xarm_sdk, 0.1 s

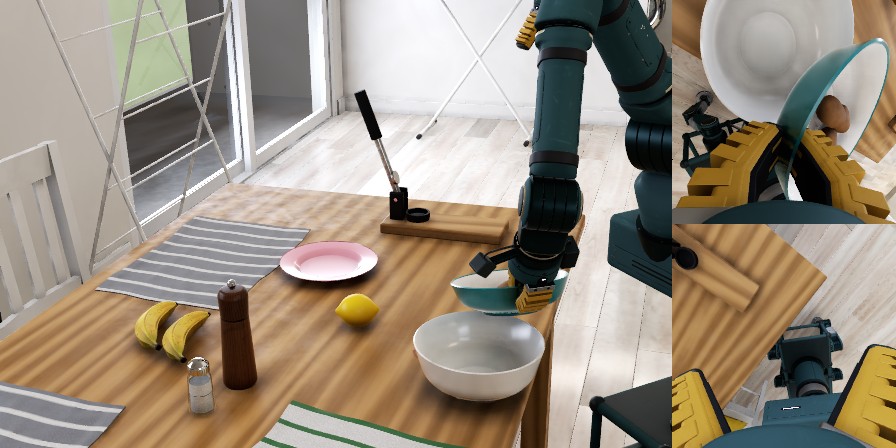R 542 60 404, 0 0 -100, 0 -100 0, 87. L -19 505 178, 44 -15 -89, 86 -21 46, 4. Camera -1008 1230 770, 85 -37 -37, -41 -91 -4
right.set_servo_cartesian([542.5, 59.5, 403.5, -180.0, 0.0, 0.0])
right.set_gripper_position(848)
left.set_servo_cartesian([-18.8, 505.2, 177.7, 152.4, 2.1, 74.9])
left.set_gripper_position(39)

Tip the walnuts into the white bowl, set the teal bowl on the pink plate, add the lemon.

right.set_servo_cartesian([542.5, 59.2, 403.5, -180.0, 0.0, 0.0])
left.set_servo_cartesian([-68.7, 517.1, 183.8, 154.0, 1.6, 80.0])
left.set_gripper_position(0)
